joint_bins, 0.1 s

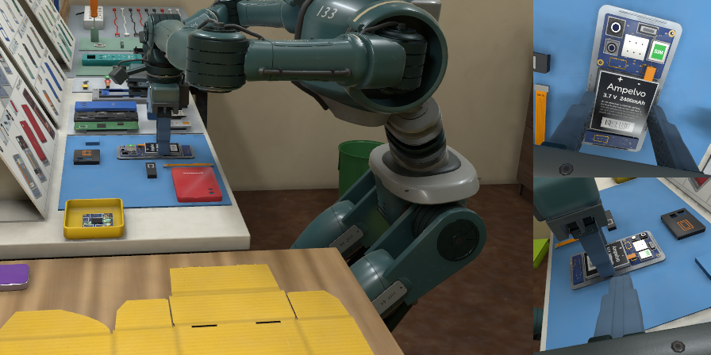R joints 74 64 -87 117 -53 33 -56, 418 -85 53, 13 88 -46, 99 -15 0, 0. L joints 93 19 -93 103 -88 85 -97, 405 9 21, 1 -3 -100, -2 -100 3, 53. Torso joints 254. Base. Camera 507 1454 487, -19 -92 -34, -98 19 5

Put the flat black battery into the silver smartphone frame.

128 128 128 128 128 128 128 0 128 127 127 128 128 129 129 114 128 128 128 128
